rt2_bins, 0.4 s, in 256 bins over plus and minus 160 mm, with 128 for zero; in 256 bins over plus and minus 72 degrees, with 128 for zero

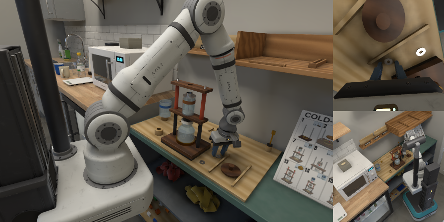R 531 4 31, 4 20 -98, -97 23 1, 34. Base. Camera -2 -472 520, 43 81 -40, 89 -46 4

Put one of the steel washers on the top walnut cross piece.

0 128 129 125 128 128 128 175 128 128 128
